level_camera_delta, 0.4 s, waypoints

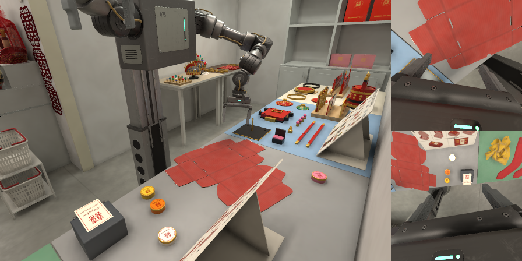R -173 -21 459, 0 100 0, -55 0 -84, 110. L 186 424 1002, -11 98 -15, -99 -11 6, 110. Base. Camera 577, -2 43 90, 100 4 0

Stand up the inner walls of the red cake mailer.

R500500500500500500500 L493523540507449505500 B500500500
